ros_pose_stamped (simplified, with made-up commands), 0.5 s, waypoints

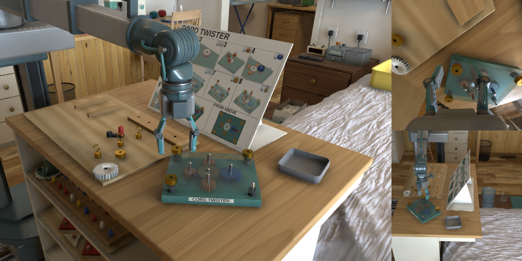R 861 67 59, 0 0 -100, 57 82 0, 60. Base. Camera 1342 -390 430, -61 66 -44, 73 69 2
pose: {position: {x: 0.8607, y: 0.0669, z: 0.0592}, orientation: {x: 0.301, y: 0.954, z: -0.002, w: 0.000}}
gripper: {position: 0.0603}
base: {forward: 0.0000, left: 0.0000, turn_left: 0.000}

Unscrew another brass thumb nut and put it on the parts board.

pose: {position: {x: 0.8608, y: 0.0669, z: 0.0594}, orientation: {x: 0.818, y: 0.576, z: -0.001, w: 0.002}}
base: {forward: 0.0000, left: -0.0002, turn_left: 0.000}
